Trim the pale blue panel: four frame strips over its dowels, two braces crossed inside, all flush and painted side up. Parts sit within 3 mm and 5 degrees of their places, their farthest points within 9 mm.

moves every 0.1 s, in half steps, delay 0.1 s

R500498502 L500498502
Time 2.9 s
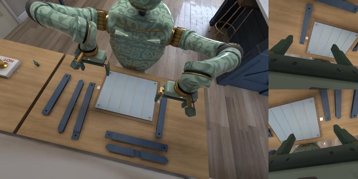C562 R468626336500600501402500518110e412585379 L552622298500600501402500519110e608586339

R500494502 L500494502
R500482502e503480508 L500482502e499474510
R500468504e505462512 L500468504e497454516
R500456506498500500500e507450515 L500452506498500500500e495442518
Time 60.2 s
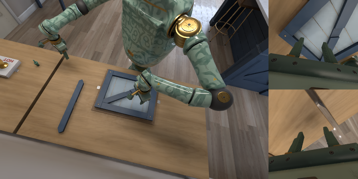C562 R395681403501600501424500565056e426629468 L527670321500600500459500591052e592599295

hold
hold
L500498502
hold
B500500503
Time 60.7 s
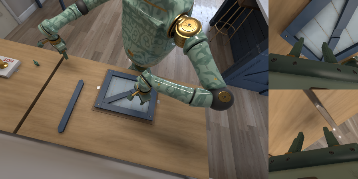C562 R394681403500600500424500565056e426629467 L527669320501600500459500591052e593599295

B500500513
B500499527
B500499541
B500499553
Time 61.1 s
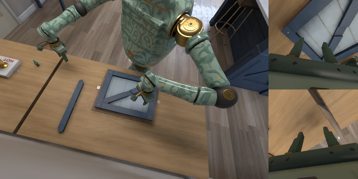C562 R395681398500600500421500562056e424629463 L531669320501600500455500589052e598599298

B500499562
B500498569
B500498573
R500500502 B500498573
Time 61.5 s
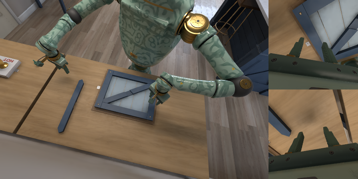C562 R401681372500600501411500546056e418629442 L549669320501600500440500580052e619599311

B500498570
B500499565
B500499557
B500499546
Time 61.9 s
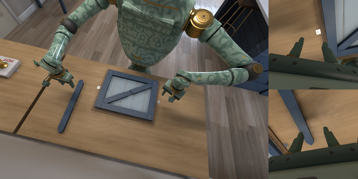C562 R416681342500600501403500524056e417629417 L572669326501600500423500564052e640599331

B500499534
B500500520
hold
hold
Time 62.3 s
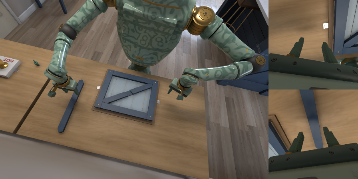C562 R424681332500600501401500516056e418629404 L581669330501600500418500557052e649599342

hold
hold
hold
R498518500
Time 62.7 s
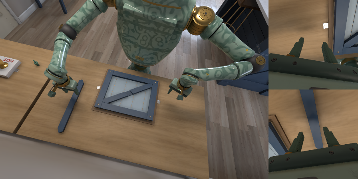C562 R424681332500600500401500516056e418629404 L580669329501600500418500557052e649599342

R496538502
R496554502500502500500
R496560500500502500492
R498554500
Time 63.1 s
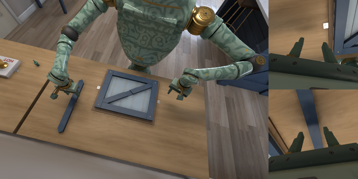C562 R423690332500600501401500517056e420632404 L580669329501600500418500557052e649599342

R500542502
R498522502
hold
hold
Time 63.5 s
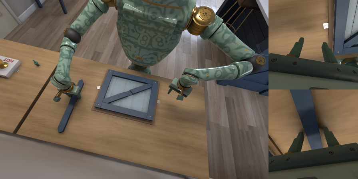C562 R422697332500600501401500517056e422635404 L580669329501600500418500557052e649599342

R502498500500500500476
hold
hold
hold
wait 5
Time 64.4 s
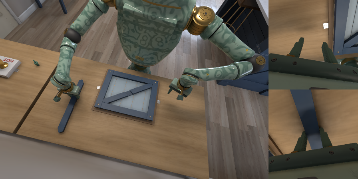C562 R423697332500600501401500517035e422635404 L580669329501600500418500557052e649599342

hold
R500478502
R502456502
R504436502500498500500
R514428503500496498500
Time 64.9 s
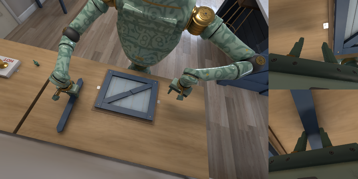C562 R423691333500600501401500517035e421633404 L580669329501600500418500557052e649599342

R537440507500490498500
R561464513500480500500
R588484519500472500500
R608496524500466500500
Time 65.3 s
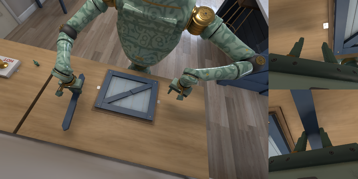C562 R433681334500600500400500506035e418630405 L580669329501600500418500557052e649599342

R616500527500464500500e521522492
R620500527500462498500e527524486
R620500527502462498500e530522478
R620500527500462500500
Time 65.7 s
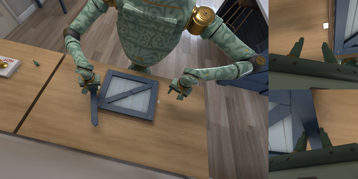C562 R458681340500600500402501478035e422634403 L580669329501600500418500557052e649599342

R618498527500462500500
R618498527500464500500
R616500527500464498500e555520462
R614500525500464498500e561520463
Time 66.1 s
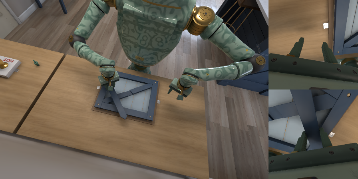C562 R483681346500600500412500452035e430637395 L580669329501600500418500557052e649599342

R596504523500470498500e556518468
R571508517500478500500e546516478
R541522511500486500500
R518530505
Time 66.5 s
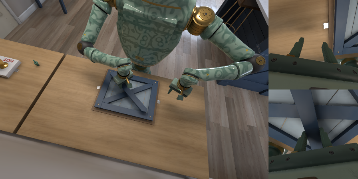C562 R502682350500600501424500435035e442641389 L581669329501600500418500557052e649599342

R506520504500498498500
R500506502
hold
R500498500
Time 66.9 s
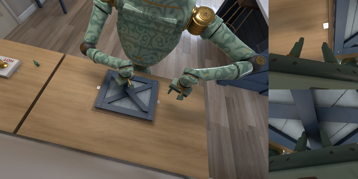C562 R503686350500600501425501434035e445644390 L580669329501600500418500557052e649599342

R500498500
R500504500
R500510500498500498500
R500512500
R498512502
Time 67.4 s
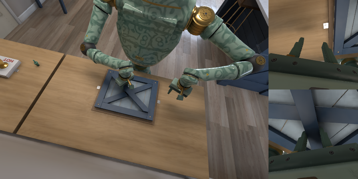C562 R503687350501600501425501434035e445645391 L580669329501600500418500557052e650599342

R498510502
R500510500
R500514500502500502500
R500518500
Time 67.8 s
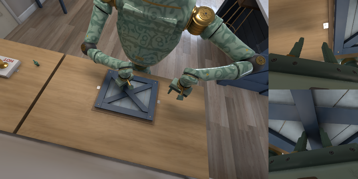C562 R503689350501600500425501434035e446646393 L580669329501600500418500557052e649599342

R500520500500500500500
R498524502
R498518502
hold
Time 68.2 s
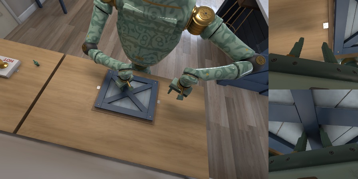C562 R503693350501600500425501434035e446647394 L580669330501600500418500557052e649599342

hold
hold
R500508502
R500502502502500500517
hold
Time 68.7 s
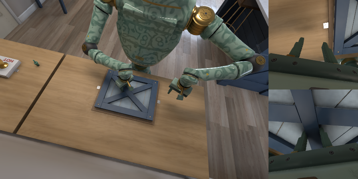C562 R503693350501600500425501434036e446647394 L580669330501600500418500557052e649599342

R500500500
hold
R500494500
R500478500e500496494
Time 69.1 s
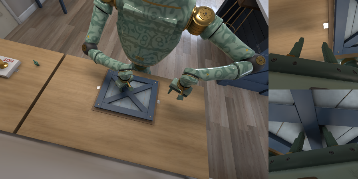C562 R503693350501600501425502434052e446647394 L580669329501600500418500557052e650599342

R498458502
R490440507
R477434514500500502503
R450442528
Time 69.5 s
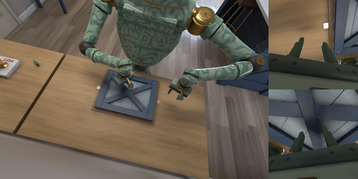C562 R502685351501600501425501434052e444644391 L581669329501600500418500557052e650599342

R423454544e422466534
R406458553e412466559
R400458558500500500504e409458571
R400458558e414454577
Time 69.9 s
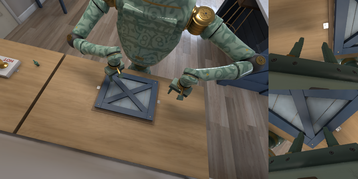C562 R485672360501600500425501434059e428636396 L580669329501600500418500557052e650599342

R408462553502500500500e426454580
R427470542e447460566
R450480528e468470549
R475490514
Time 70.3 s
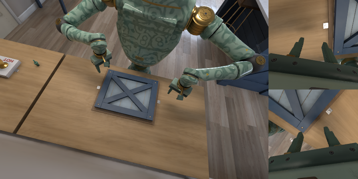C562 R467665370501600500425501434059e413626412 L580669330501600500418500557052e650599342

hold
R498500502
hold
hold
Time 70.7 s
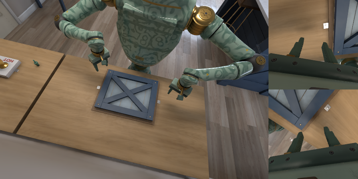C562 R465664371501600501425501434059e411624416 L580669329501600500418500557052e649599342

hold
hold
hold
hold
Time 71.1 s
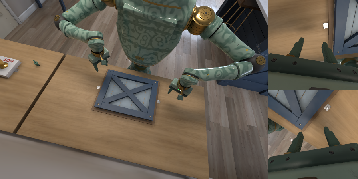C562 R465664372501600501425501434059e411624416 L580669329501600500418500557052e649599342

hold
hold
hold
hold
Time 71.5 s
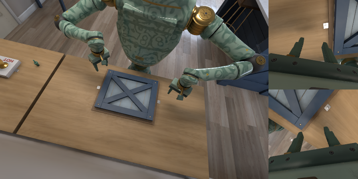C562 R465664372501600501425501434059e411624416 L580669329501600500418500557052e649599342

done
